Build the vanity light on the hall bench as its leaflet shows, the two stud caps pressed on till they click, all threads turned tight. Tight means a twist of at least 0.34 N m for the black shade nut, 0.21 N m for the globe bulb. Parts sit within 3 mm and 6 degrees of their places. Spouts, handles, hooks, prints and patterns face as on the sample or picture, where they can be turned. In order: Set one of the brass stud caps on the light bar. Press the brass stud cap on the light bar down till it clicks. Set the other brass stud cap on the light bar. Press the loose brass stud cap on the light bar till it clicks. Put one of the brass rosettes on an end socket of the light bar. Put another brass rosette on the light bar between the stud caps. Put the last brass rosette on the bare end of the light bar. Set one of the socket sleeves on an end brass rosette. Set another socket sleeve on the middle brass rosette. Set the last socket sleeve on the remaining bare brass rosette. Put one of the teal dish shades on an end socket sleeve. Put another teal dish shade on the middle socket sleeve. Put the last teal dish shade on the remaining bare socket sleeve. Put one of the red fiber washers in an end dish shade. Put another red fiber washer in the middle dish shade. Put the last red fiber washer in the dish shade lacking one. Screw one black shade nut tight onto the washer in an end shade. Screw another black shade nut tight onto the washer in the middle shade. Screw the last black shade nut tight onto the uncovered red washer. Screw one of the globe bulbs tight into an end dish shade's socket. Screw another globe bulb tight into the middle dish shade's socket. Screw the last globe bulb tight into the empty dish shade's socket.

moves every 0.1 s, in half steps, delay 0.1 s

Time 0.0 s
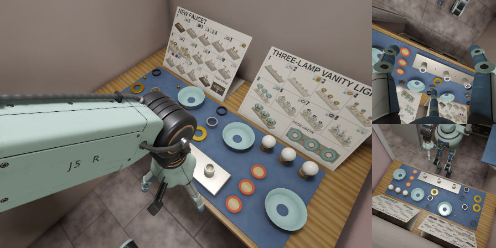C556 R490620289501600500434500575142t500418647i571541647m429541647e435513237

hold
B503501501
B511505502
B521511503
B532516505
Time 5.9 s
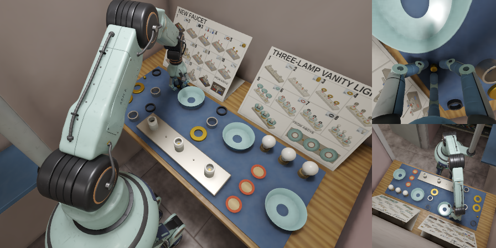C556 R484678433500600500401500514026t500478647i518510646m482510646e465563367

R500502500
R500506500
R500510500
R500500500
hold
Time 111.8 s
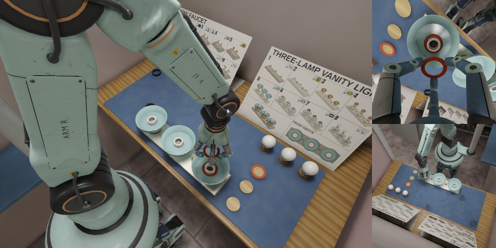C556 R510646326501600500422501562050t500467647i529517647m471517646e464513304

R405500561500500502500
R409508559t500504499i495497499m505497499
R421534552
R438558541
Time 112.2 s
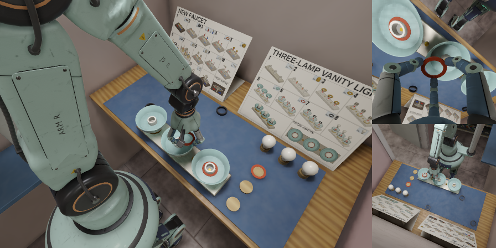C556 R491648338501600499422501562051t500467647i529517647m471517647e458512306

R463560524
R485548511
R498526502i496498499m504498499
R500508500t500503499
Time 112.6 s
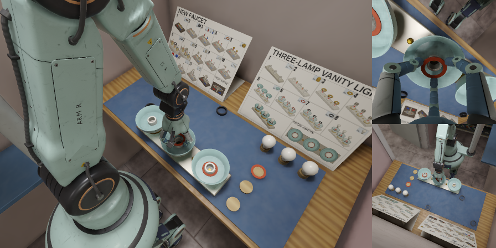C556 R486658342500600500422500562051t500467647i529517647m471517647e464516315

hold
hold
hold
R500506500t500504499i495497498m505497498
R500512498t500505499i494497498m506497498
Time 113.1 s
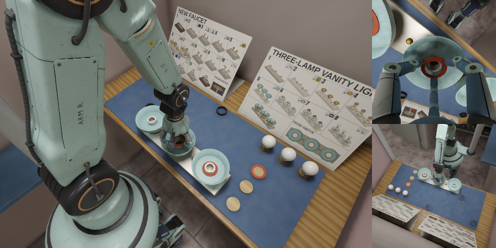C556 R486658342500600500422500562051t500467646i529517647m471517647e464516315

R500514498
R500514500i493496498m507496498
R498514500t500505498
R500512500500500498500
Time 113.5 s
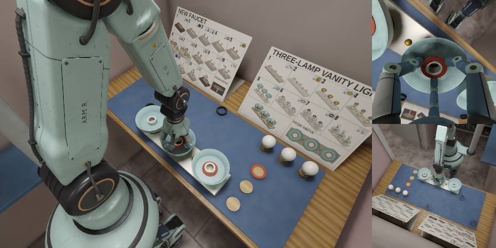C556 R486662341500600500422500562050t500467646i529517646m471517646e467518318

Ri494497498m506497498
Rt500506499i492496498m508496498
Rt500508498i490494497m510494497
Ri489494497
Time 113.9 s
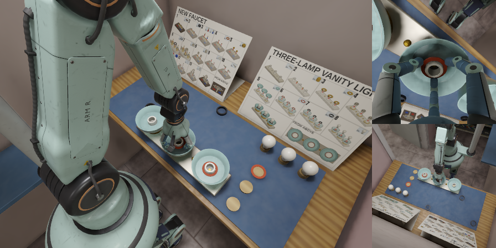C556 R486663341500600500422500562050t500467646i528517646m471517646e467518319

Rt500506499i492495498m508495498
Rt500502499i497499499m503499499
R500498500t500499500i501501500m499501500
R500496500t500497500i503502500m497502500
R500494500500502500500t500495500i504502500m496503500
R500480500t500488500i510506500m490506500
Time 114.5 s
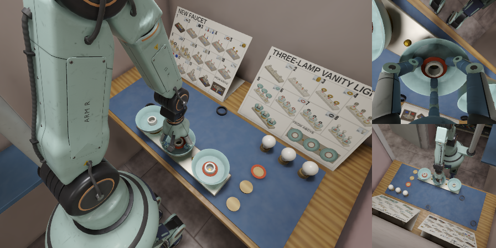C556 R486662341500600500422500562054t500465646i530518647m469518646e466518318

R502462500500504500500t500490500i509505500m492504500
R512440497500508500500i506503500
R528426491500510500500
R555434481500508500500
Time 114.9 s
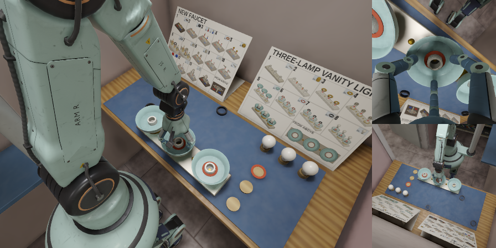C556 R488652341501600500425500566074t500455646i539523647m461522646e459512308

R577454476500508502500
R592478473498510502500
R596494471498510500500
R596506469500508498500
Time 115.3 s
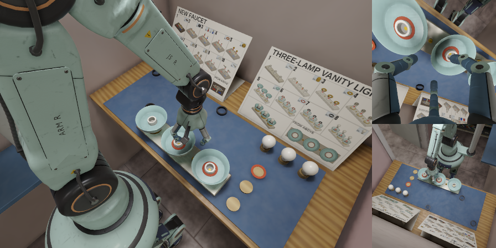C556 R505643335499600500429500571074t500454646i539522647m461522646e462513305

R594512467500508498500
R596516467498510498500
R596516469498510498500
R596518471500508498500
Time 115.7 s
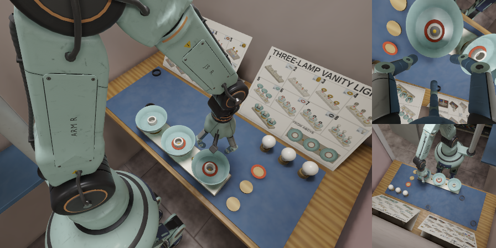C556 R525646328500600500434500575074t500454646i539522647m461522646e475518307

R596520471500508498500
R594528469500510498500
R588536471498510498500
R581550474498510498500
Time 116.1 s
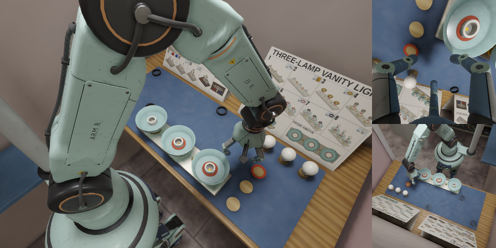C556 R546650321500600500439499580074t500454646i539522647m461522646e490526307

R573564478500508498500
R555576483500508498500
R537584486500508498500
R520572493500508498500
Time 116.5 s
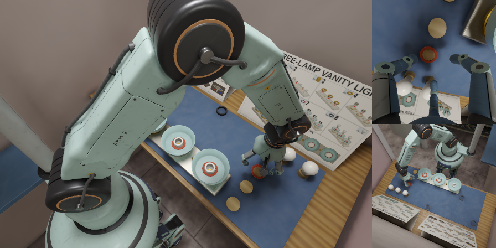C556 R560665317500600500445500583074t500454646i539522647m461522646e505539307

R508550498500506498500
R502522500500504498500
R498508500500502500500
hold
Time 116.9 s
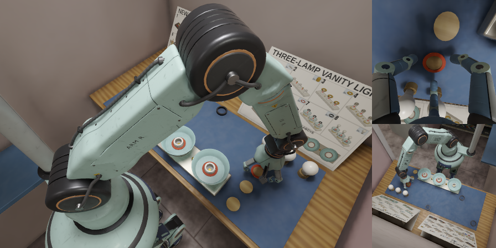C556 R562674316500600500448500585074t500454646i539522647m461522646e508543307

hold
hold
R498514500t500512500i490494500m510494500
R498526498
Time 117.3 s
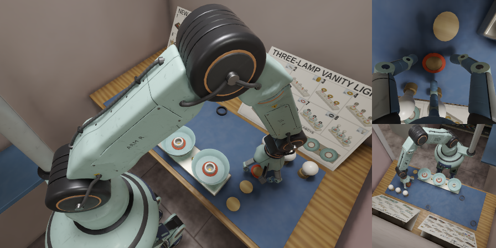C556 R561675316500600500448500585070t500457646i537522647m463521646e509544307

R498524498t500508500i494496500m506496500
R500514500t500503499i495497499m505497499
Rt500504499i494496498m506497498
hold
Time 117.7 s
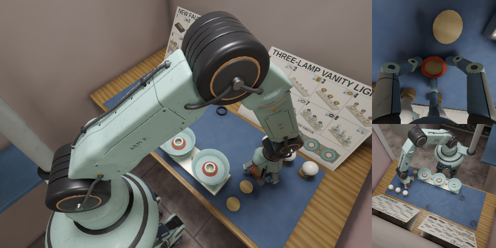C556 R561678316500600500448500585053t500465646i530517646m470517646e511546308

Ri495498499m505497499
hold
hold
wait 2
R500484500t500508498i490494497m510494497
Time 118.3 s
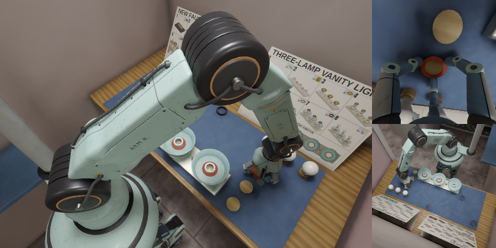C556 R561678316500600500448500585052t500466646i529517646m470517646e510546308

R498462500t500514496i483490494m518489494
R490432505t500517494i479488491m521488491
R477412513t500515495i481489492m519490492
R457408522t500490504i512507505m488508505
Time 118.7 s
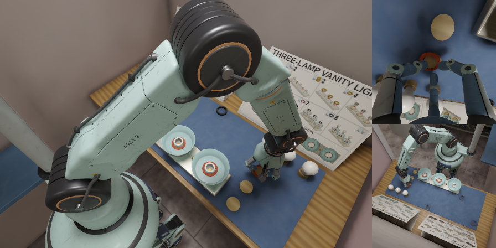C556 R559665317501600500448500585012t500482641i510506639m489506639e503537307

R440422529m483510508
R457454522
hold
hold
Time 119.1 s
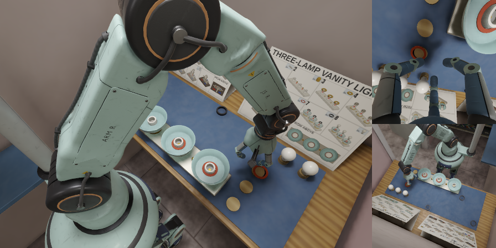C556 R550654321501600500448500585047t500468647i527515646m473516646e493528307

R502500500500500500500
hold
hold
hold
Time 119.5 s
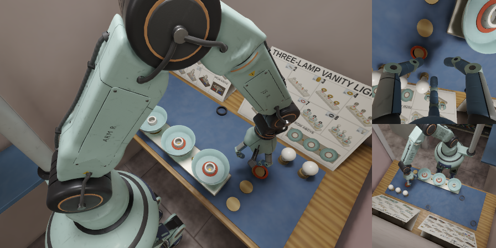C556 R550654321501600500448500585048t500468647i527516646m472516647e493528307

hold
R510510495500504502500t500488500i511506500m490506500
R522522491500508502500t500484500i514508500m486508500
R533538486500510500500
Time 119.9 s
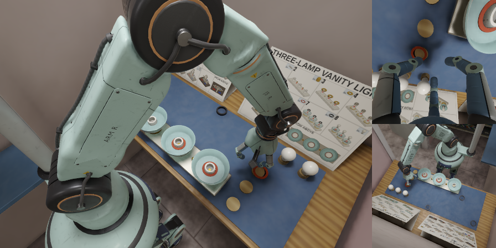C556 R553657320500600500451500587065t500458647i535520647m465520647e495530307

R537552484500512500500
R539560484500514500500
R537560486500514500500
R527550487500512500500
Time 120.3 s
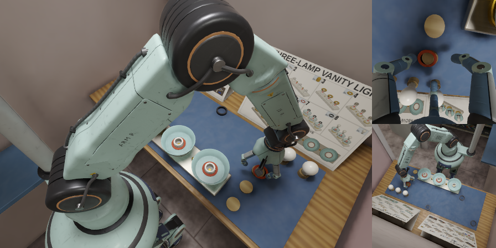C556 R561669317499600500459499591079t500452647i541524646m459524647e506540307

R518540491500510498500
R508520496500506498500
R502506500
hold
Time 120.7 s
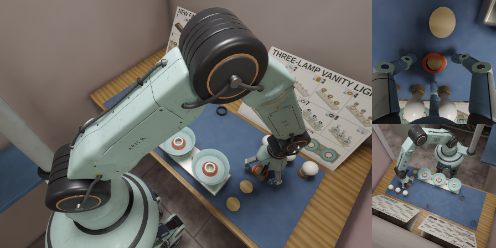C556 R563674316500600500464500593079t500452647i541524646m459524647e509544307

hold
hold
R492504500
R484508499
R488516499
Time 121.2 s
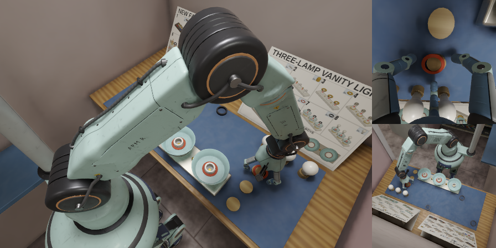C556 R562675316500600500464500593079t500452647i541524646m459524647e509544307

R494520500
R500518500
R500510500
R500504500
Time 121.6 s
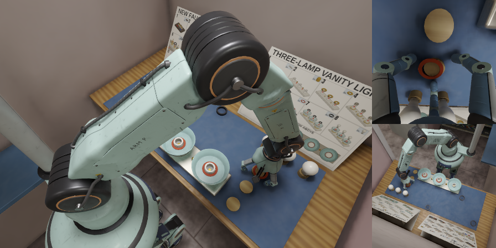C556 R561678316500600500464500593079t500452647i541524646m459524647e511546308

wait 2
Rt500506500i495497500m505497500
R500502500t500512500i490494500m510494500
Rt500512500i490494500m510494500
Rt500504500i497498500m503498500
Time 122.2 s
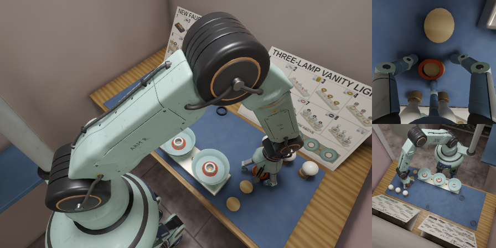C556 R561679316500600500464500593065t500460647i535520647m464521647e511546308

Rt500504499i494497499m506496499
Rt500505499i494497499m507496499
hold
Rt500505499i496498499m506496499
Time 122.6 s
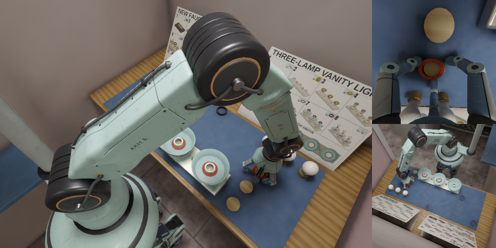C556 R561679316500600500464500593054t500464646i529517646m469519646e511546308

Rt500505499i497498499
Rm505495499
hold
hold
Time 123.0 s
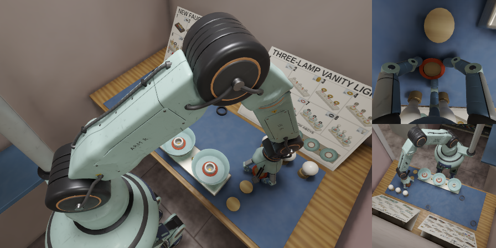C556 R561679316500600500464500593051t500465646i526515645m469519647e511546308

hold
hold
Rm505494498
hold
hold
Ri499500500m504493499
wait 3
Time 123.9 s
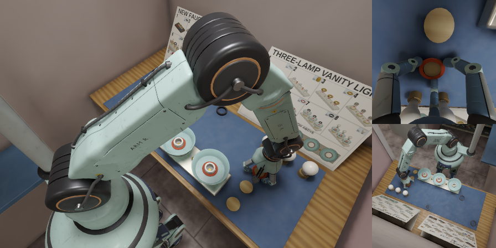C556 R561679316500600500464500593051t500465646i526515645m469519647e511546308

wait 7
R500484500t500508498i496497499m507490497
R498462502t500510497i493495497m510488496
R488432505t500511497
R475412513i494497498m512489496
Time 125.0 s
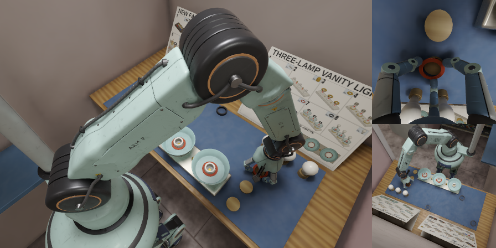C556 R561673316500600500464500593050t500465646i524514645m469517647e506540307

R457408522
R438420531
R422440540
R410460545
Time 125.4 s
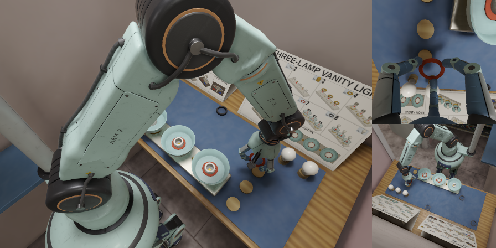C556 R550655321500600500464500593049t500465646i524514644m469517647e491527308

R403476549
R403488549
R401494549
R399496549
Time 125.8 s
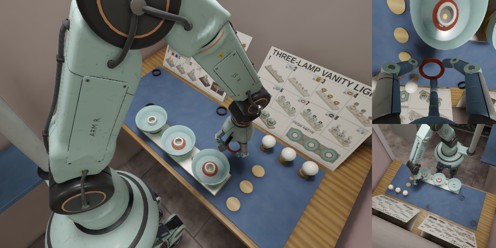C556 R529650332500600500464500593049t500465646i524514645m469517647e477520310

R399498549
R399498551500500500500
R401496551
R401496551
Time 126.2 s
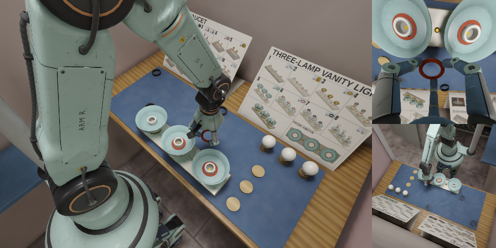C556 R508650343501600500464501593049t500465646i524514645m469517647e466516312

R401496549i496497498m511488495
R403496549
R401498551
R401500551500500502500
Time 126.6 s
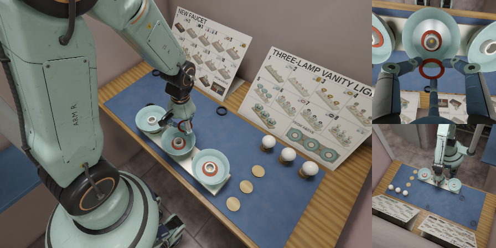C556 R486649354501600500464501593049t500465646i524513644m469517646e458514313

R399502551
R401508551
R411522547
R424536540
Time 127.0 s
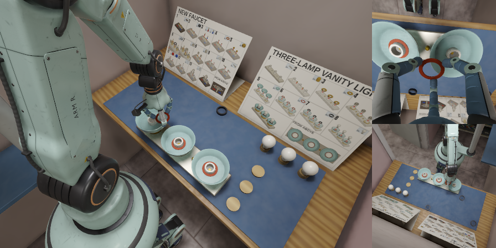C556 R465650364501600500464501593049t500465646i524513644m469517646e453515320

R453542526
R481540511
R498524502
hold
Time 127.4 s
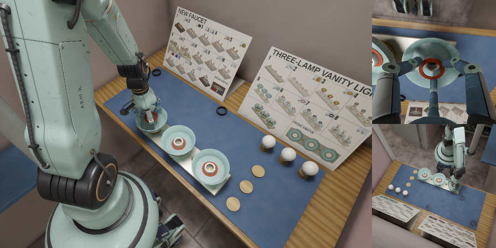C556 R456658369500600499464501593049t500465646i524513644m469517646e452519328

R500502500
hold
hold
Ri496498499
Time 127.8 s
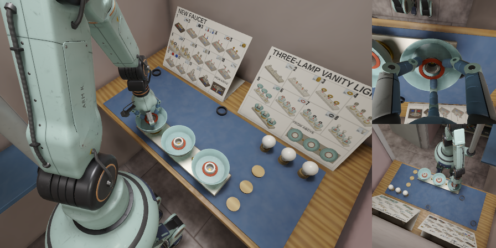C556 R456658369500600500464500593049t500465646i524513644m469517646e452519328

hold
hold
R500506500
R500512502
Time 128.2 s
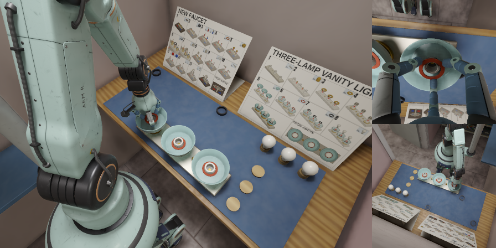C556 R456659369500600500464500593050t500465646i524514644m469517646e453519329

R500514502
R500514500
R500512500
R500510500
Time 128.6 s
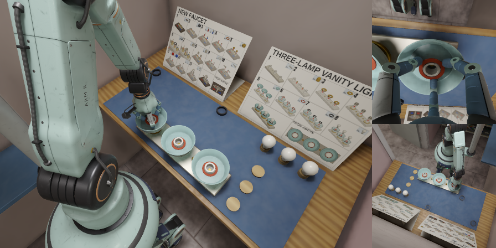C556 R456662369500600500464500593050t500465646i524514644m469517646e453521332

hold
hold
hold
R500498500t500505499i498499500m506494498
Rt500501500i499500500m501500500
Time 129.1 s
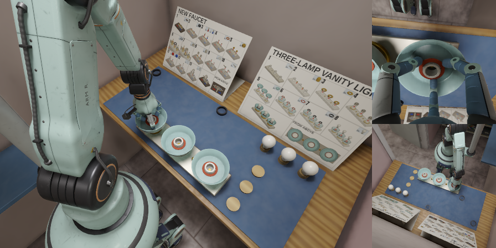C556 R456662369500600500464500593050t500465646i524514645m469517646e453521332

R500498500t500498500i502501500m498501500
R500496500t500496500i504502500m496502500
R500492500t500493500i510506501m494503500
R500488500t500494500i510506501
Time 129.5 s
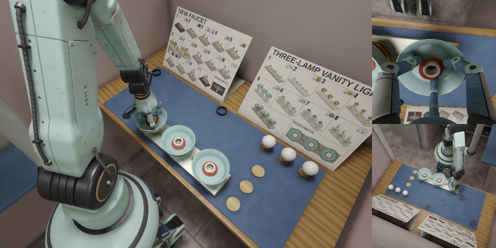C556 R456661369500600500464500593059t500460647i528516645m465520647e453521331

R500486500t500497500i508505501m498502500
R500486500i507504501
R500492500i505503501
Ri502501501
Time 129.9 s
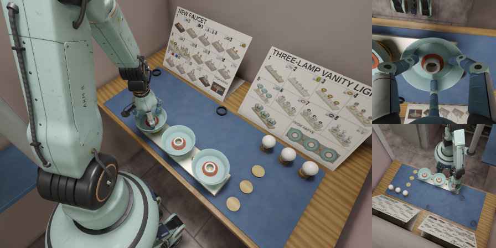C556 R456659369500600500464500593069t500457647i537521646m463521647e453519329

hold
hold
R500482500t500502500i498499500m502499500
R500466502t500506499i493496499m507496499
R497454514t500502500i498499500m502499500
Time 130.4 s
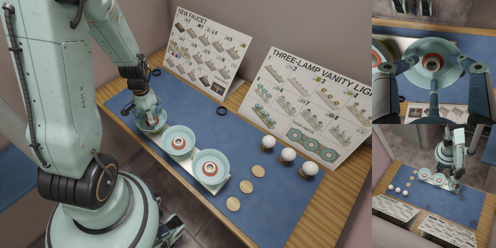C556 R456655369500600500464500593065t500459646i536521647m465520646e452517326

R495452528500496500500t500505499i493496499m507496499
R490456544500474500500t500500501i501500500m499500500
R487468555500450500500i501500500
R487476561500428500500
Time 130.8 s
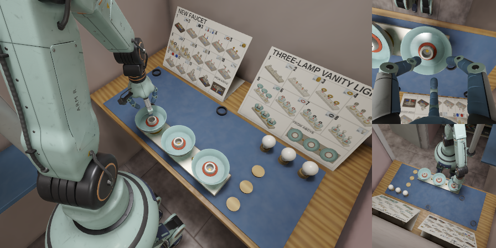C556 R454646378500600500447500585060t500461647i533519646m468519646e450516323

R487484563500412500500t500499500
R485492563500406502500
R485500563500404502500
R487516557502406500500
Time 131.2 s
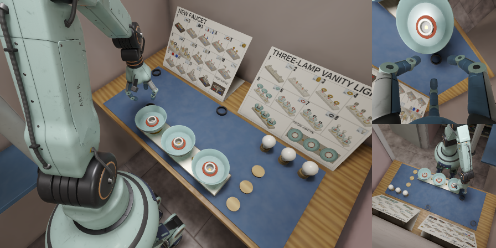C556 R451644391500600499406500533062t500461647i534519646m466519646e449519330

R489534552502406500500
R492548536500420500500
R495560524500436500500
R497564512502466502500
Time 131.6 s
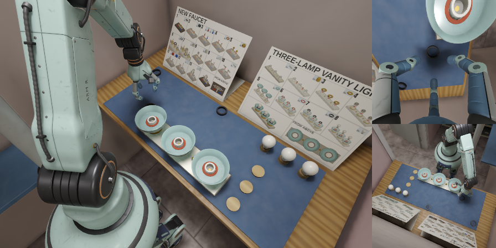C556 R450652399500600499402500479062t500461647i534519646m466519646e449525339

R500566504502488500500
R500566500
R500562500
R500554500
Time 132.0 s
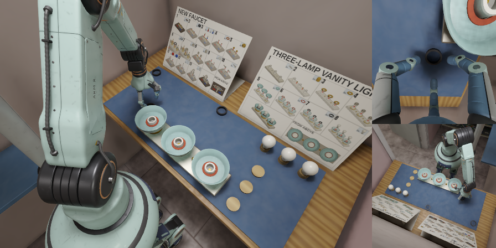C556 R449668400500600500405500468062t500461647i534519646m466519646e449534350

R500542500
R500522500
hold
hold
